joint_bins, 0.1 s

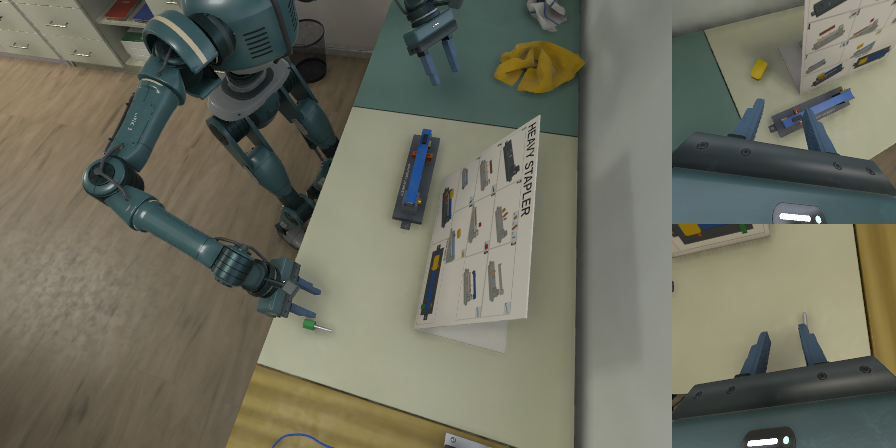R joints 68 73 -77 80 -81 49 -25, 555 -452 82, 50 25 -83, 43 -90 -1, 40. L joints 75 43 -61 116 -122 87 50, 522 136 237, 60 -16 -78, -26 -97 1, 54. Torso joints 368. Base. Camera 802 -548 851, -36 32 -88, 80 60 -11

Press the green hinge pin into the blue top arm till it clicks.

128 127 123 123 130 124 128 93 128 128 128 128 128 128 128 124 128 128 128 128
